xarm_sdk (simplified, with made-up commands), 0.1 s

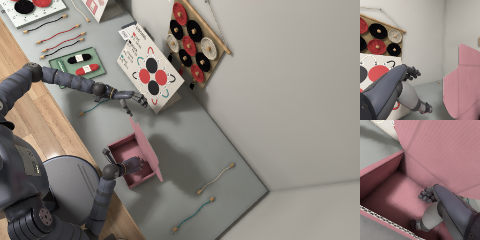R 467 -140 817, 0 1 -100, 100 0 0, 60, tips 15 10 125, 21 84 125, 4 85 125, -13 85 122, -28 87 109. L 612 79 959, 28 -85 -45, -76 9 -64, 85, tips 15 3 125, 21 -96 126, 4 -97 125, -13 -97 121, -28 -98 106. Camera 382 -348 2169, 31 21 -93, 85 -49 17
right.set_servo_cartesian([466.8, -139.6, 817.2, 179.8, -0.4, 89.8])
right.set_gripper_position(531)
right.move_thumb(15.2, 9.8, 124.5)
right.move_index(21.0, 84.2, 125.4)
right.move_middle(4.3, 85.4, 125.0)
right.move_ring(-12.7, 85.0, 121.5)
right.move_little(-27.6, 86.6, 109.4)
left.set_servo_cartesian([612.4, 78.9, 958.9, -124.9, -38.6, -138.3])
left.set_gripper_position(750)
left.move_thumb(15.4, 3.1, 124.7)
left.move_index(21.1, -96.5, 125.8)
left.move_middle(4.3, -96.7, 125.3)
left.move_ring(-12.6, -97.2, 121.4)
left.move_little(-28.0, -97.8, 105.6)

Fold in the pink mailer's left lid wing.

right.set_servo_cartesian([465.1, -143.7, 799.8, 179.9, 0.0, 90.3])
right.set_gripper_position(565)
right.move_thumb(3.4, 7.7, 122.7)
right.move_index(21.0, 84.0, 125.4)
right.move_middle(5.1, 89.6, 126.2)
right.move_ring(-12.8, 84.9, 121.5)
right.move_little(-27.6, 86.5, 109.4)
left.set_servo_cartesian([618.6, 50.5, 952.8, -124.8, -39.1, -137.9])
left.set_gripper_position(735)
left.move_thumb(15.4, 1.1, 124.7)
left.move_index(21.1, -95.8, 125.8)
left.move_middle(3.3, -96.7, 125.3)
left.move_ring(-12.6, -95.2, 121.4)
left.move_little(-27.8, -95.8, 106.6)
